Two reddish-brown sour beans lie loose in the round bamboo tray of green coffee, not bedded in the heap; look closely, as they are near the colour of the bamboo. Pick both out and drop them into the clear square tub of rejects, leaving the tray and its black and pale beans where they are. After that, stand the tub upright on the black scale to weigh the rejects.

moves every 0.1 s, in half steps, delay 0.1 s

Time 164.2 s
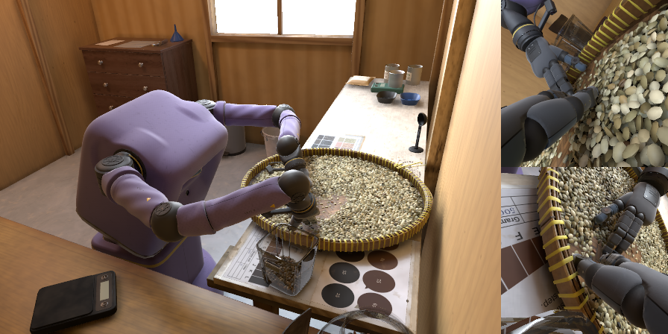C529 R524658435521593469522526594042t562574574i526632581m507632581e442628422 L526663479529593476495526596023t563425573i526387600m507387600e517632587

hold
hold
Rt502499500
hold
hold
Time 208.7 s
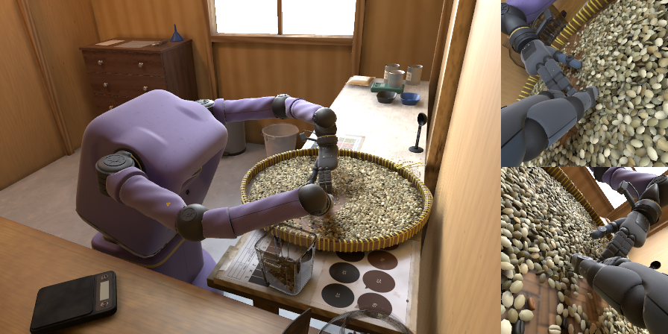C529 R537664466524596513524481595023t562575574i526614600m507614600e452640434 L547657506521598504519492598023t563425573i526386599m507386599e517624594

R492500495498500502500
R495498493494500501500
R497494494492500501500
R498490496490500503500i500499501
Ri500498501
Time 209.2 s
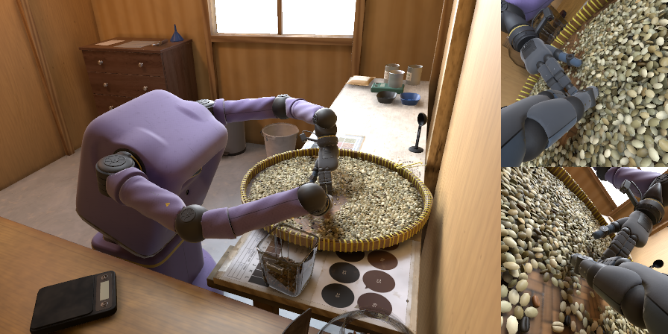C529 R537664464523597510525484596024t562575574i526615599m507615599e452639434 L547657505521598504519492598023t563425573i526386599m507386599e517624594

hold
Ri500498501
hold
hold
hold
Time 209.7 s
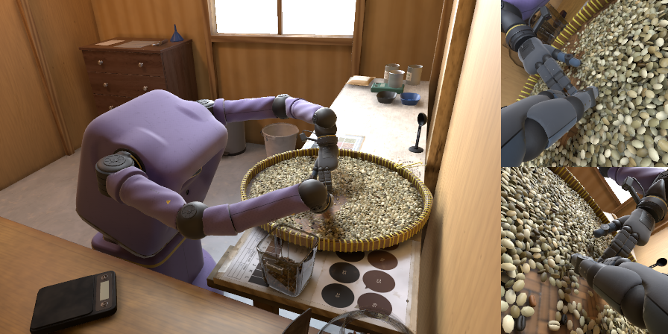C529 R537664464522597507525487596023t562575574i526614599m507614599e452637435 L547657505521598504519492598023t563425573i526386599m507386599e517624594

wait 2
Ri500498501
hold
Ri500498502
hold
R496496502494502499500 L498498502502500498500
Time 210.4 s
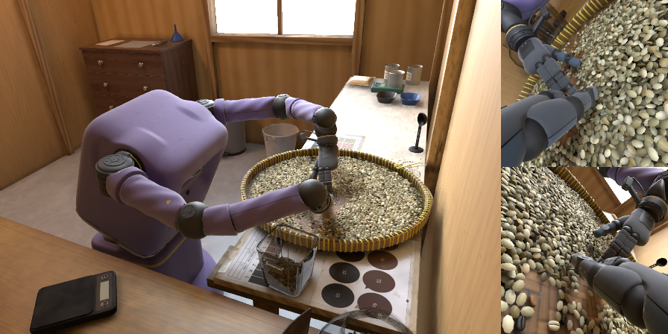C529 R537664464522597507525487596023t562575574i526614600m507614600e452637435 L547657505521598504518492598023t563425573i526386599m507386599e517624594

R496490502486502499500e502482500
R496484502476502500500i500497501 L496496502502500498500
R498480504470502501500 L496494502502498496500
R497480506468500503500 L494494501504498496500
R497480508467500505500 L494494501504500496500
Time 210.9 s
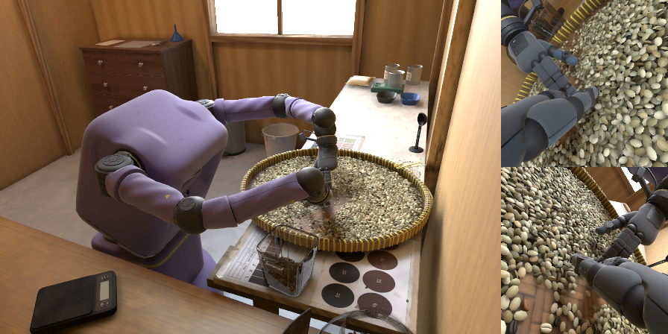C529 R537661464522597492527502596023t562575574i526613600m507613600e453632434 L546657506523597506518490598023t563425573i526386599m507386599e517623594

R499482508471500505500 L496494502505500494500
R499486508477500506500 L496494502507500495500
R499490506484500502500 L494494499506500497500
R499494506490500501500 L496494500506500497500
R499498506i500498501 L498494500506500497500
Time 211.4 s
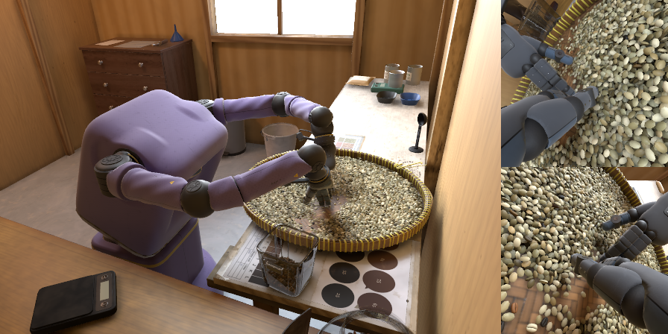C529 R537657465518593469526526593022t562575574i526613600m507613600e456625440 L546656506527596511517484597023t563425573i526386599m507386599e517621592

R499498508 L498494500506500499500
R499498508 L496494500506500499500
R499496508 L496494498508500499500
R497496508498500500500 L496494498508500497500
R497496506i500499500 L498494498508500497500
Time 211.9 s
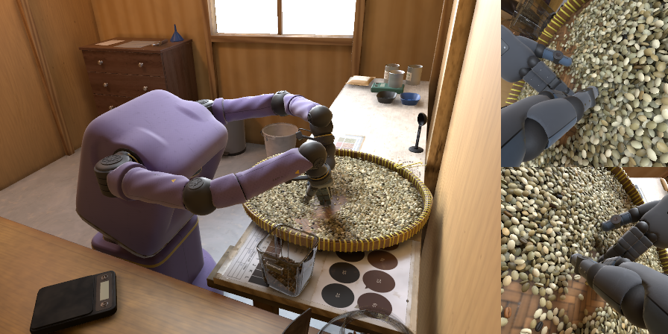C529 R537656467518593467526528593022t562575574i526612600m507612600e457624441 L546655506529594517517477596023t563425573i526386599m507386599e516619589

R498496502 L498494498506500499500
R496496498498500500500i500500501 L496496498506500499500
R496494496i500501500 L496496500506500499500
R495494493498500502500
L498498500502500500500
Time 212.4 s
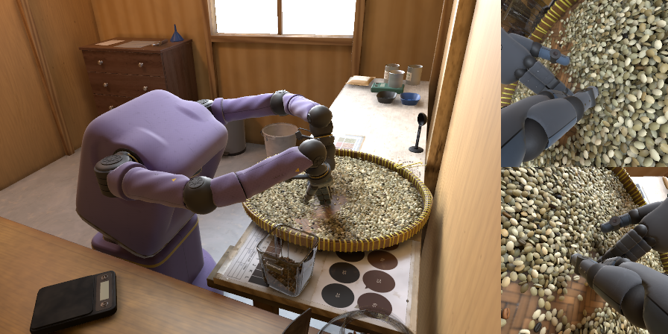C529 R537656467518592466526529592023t562575574i526613600m507613600e457624442 L545654505530592524516471594023t563425573i526386599m507386599e515617585

R496498500498500500500
hold
R498496500 L498496502
hold
hold
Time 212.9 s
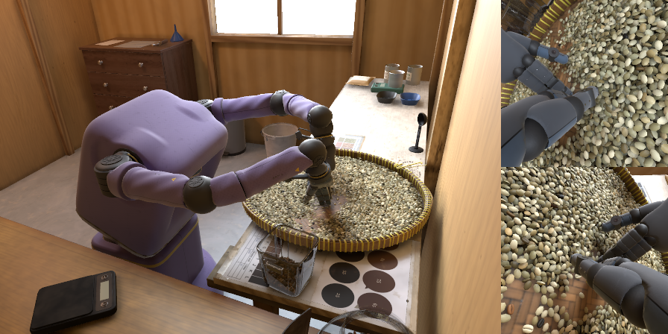C529 R537656466517592465526530592023t562575574i526613600m507613600e457623442 L545654505530592525516470594023t563425573i526386599m507386599e515617585

hold
hold
hold
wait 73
R498498504 L498498502
R497500506
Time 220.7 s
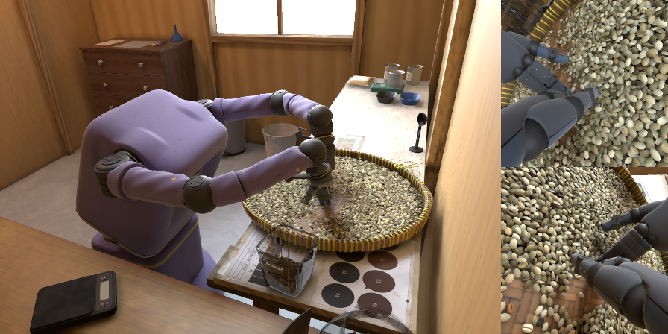C529 R537656466517592465526530592023t562575574i526613600m507613600e457623442 L545654505530592524516470594023t563425573i526386599m507386599e515617585

hold
L496498502
hold
Ri500500499
hold
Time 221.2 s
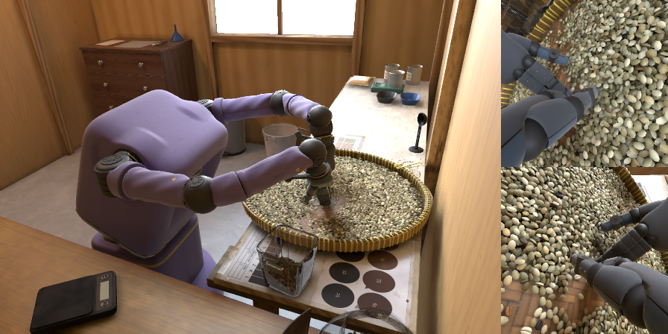C529 R537656466517592465526530592023t562575574i526613600m507613600e457623442 L545655505530592524516470594023t563425573i526386599m507386599e515617585

hold
hold
hold
hold
hold
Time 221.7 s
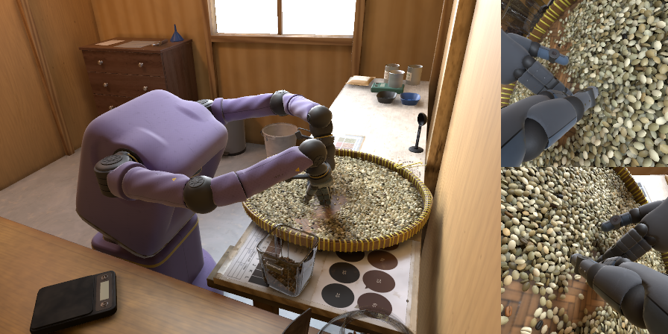C529 R537656466517592465526530592023t562575574i526613600m507613600e457624442 L545655505530592524516470594023t563425573i526386599m507386599e515617585

L498498502
hold
hold
L498498500i500500501
hold
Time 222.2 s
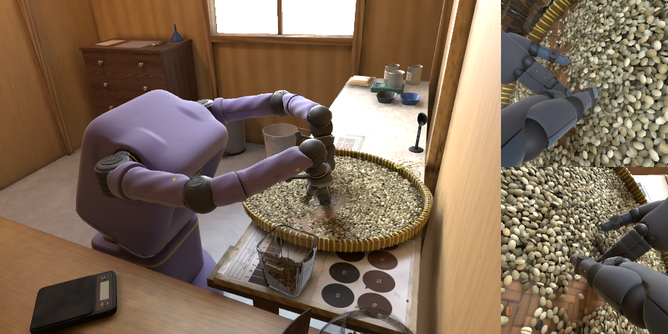C529 R537656466517592465526530592023t562575574i526613600m507613600e457624442 L545655505530592524516470594023t563425573i526386599m507386599e515617585

hold
L498498502
Le498498496
hold
R496498502 Li500501500
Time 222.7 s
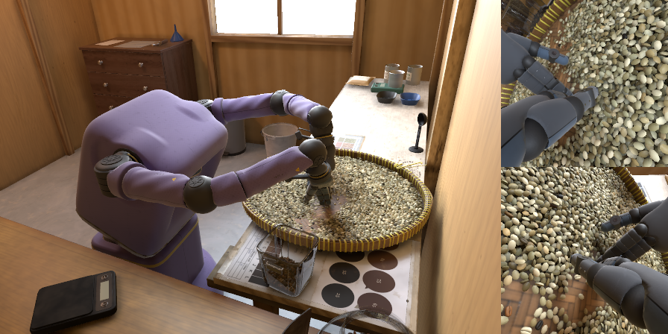C529 R537656466517592465526530592023t562575574i526613600m507613600e457624442 L545655505530592524516470594023t563425573i526386600m507386600e515617585

hold
Li500501499
hold
hold
hold
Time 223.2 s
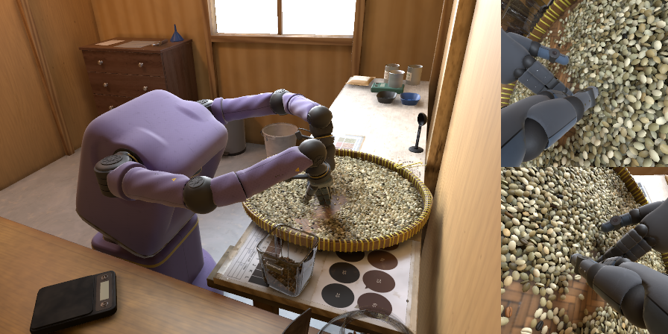C529 R537656467517592465526530592023t562575574i526613600m507613600e457624442 L545655505530592524516470594023t563425573i526387600m507387600e515616585

Ri500500501
hold
R498498500
Ri500499500
hold
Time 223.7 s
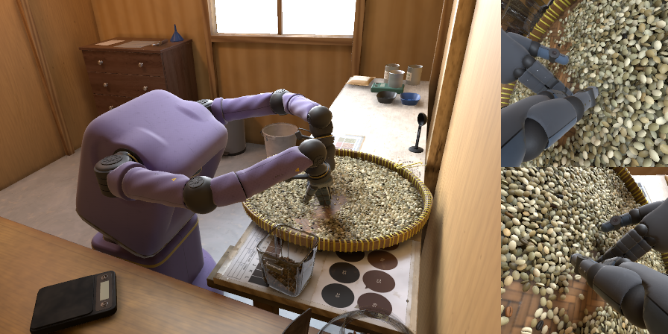C529 R537656466517592465526530592023t562575574i526614600m507614600e457624442 L545655505530592524516470594023t563425573i526387599m507387599e515616585

Li500500501
hold
hold
hold
hold
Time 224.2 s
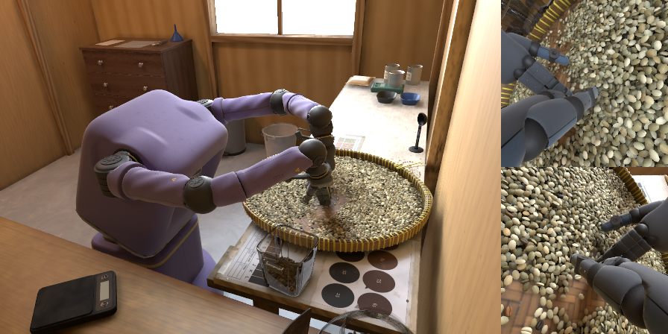C529 R537656466517592465526530592023t562575574i526613600m507613600e457624442 L545655505530592524516470594023t563425573i526387600m507387600e515616585

hold
Li500501500
hold
hold
hold
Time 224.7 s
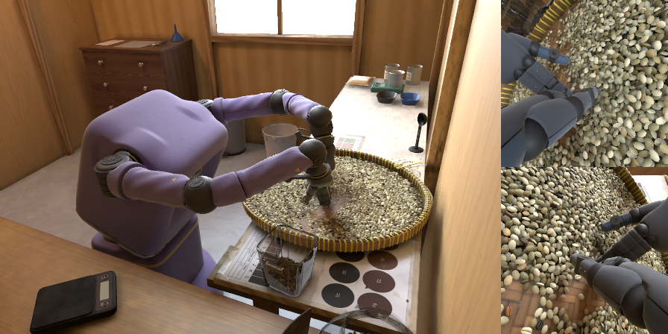C529 R537656466517592465526530592023t562575574i526613600m507613600e457624442 L545655505530592524516470594023t563425573i526387600m507387600e515616585

hold
hold
hold
hold
hold
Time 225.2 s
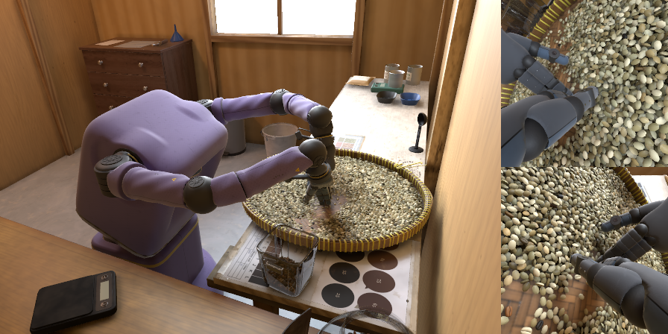C529 R537656466517592465526530592023t562575574i526613600m507613600e457624442 L545655505530592524516470594023t563425573i526387600m507387600e515616585

hold
hold
hold
hold
hold
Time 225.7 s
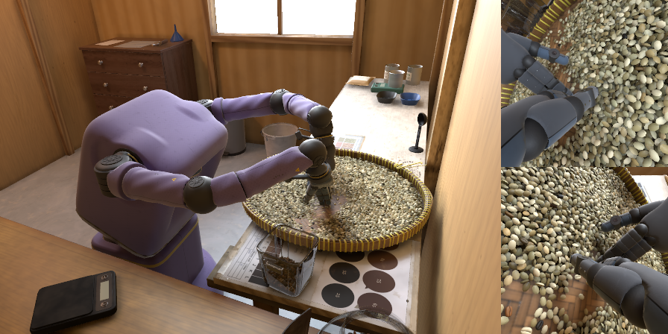C529 R537656466517592465526530592023t562575574i526613600m507613600e457624442 L545655505530592524516470594023t563425573i526387600m507387600e515616585

hold
hold
hold
hold
Li500500499
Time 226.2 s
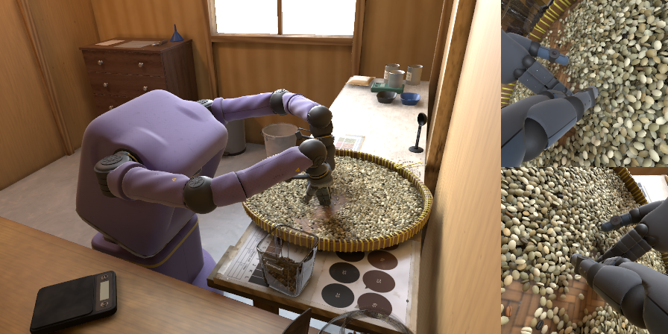C529 R537656466517592465526530592023t562575574i526613600m507613600e457624442 L545655505530592524516470594023t563425573i526387600m507387600e515616585

Li500500499
Ri500499500 Li501500500
hold
hold
hold
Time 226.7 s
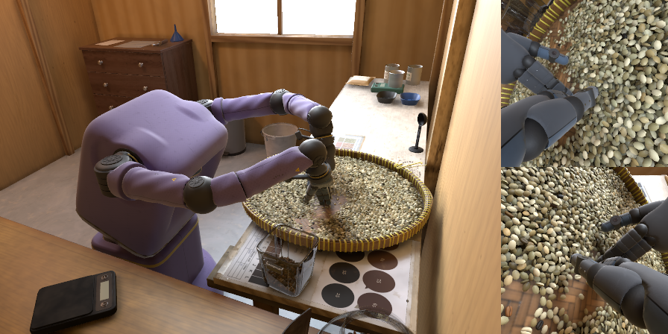C529 R537656466517592465526530592023t562575574i526613600m507613600e457624442 L545655505530592524516470594023t563425573i526387600m507387600e515616585

R496500502 L498500502
hold
hold
hold
hold
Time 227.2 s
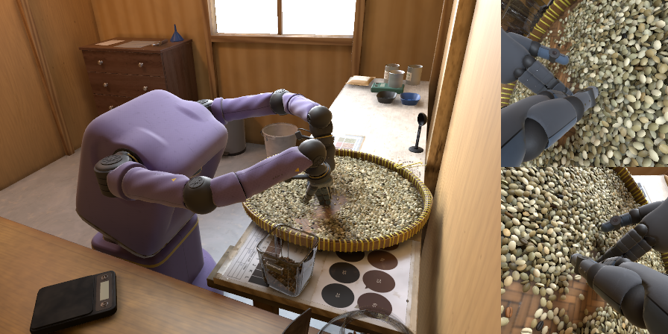C529 R537656467517592465526530592023t562575574i526613600m507613600e457624442 L545655505530592524516470594023t563425573i526386600m507386600e515616585

hold
hold
hold
hold
hold
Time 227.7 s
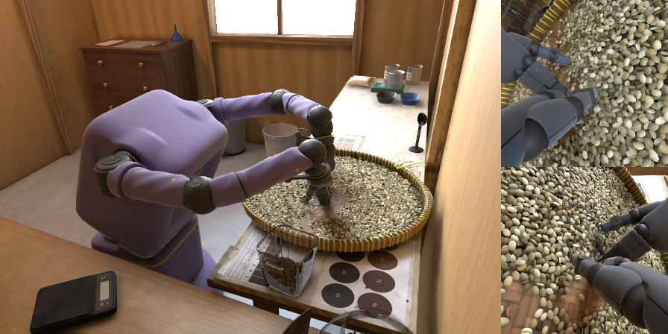C529 R537656467517592465526530592023t562575574i526613600m507613600e457624442 L545655505530592524516470594023t563425573i526386600m507386600e515617585

hold
Li500501501
hold
hold
R498498500 L498496500
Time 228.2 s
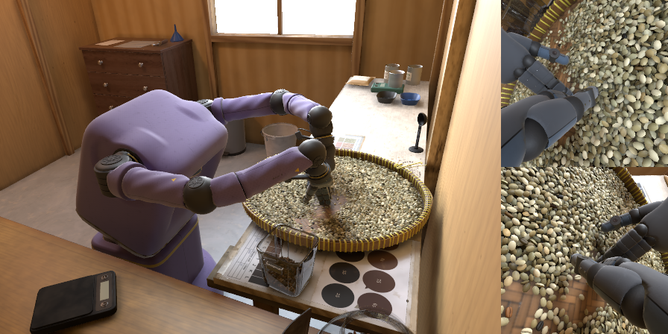C529 R537656467517592465526530592023t562575574i526613600m507613600e457624442 L545655505530592524516470594023t563425573i526386600m507386600e515617585

R498496498i500499501 L496494498
R496496496
R496496496 L496496498
R497496494 L498496496
L500498496
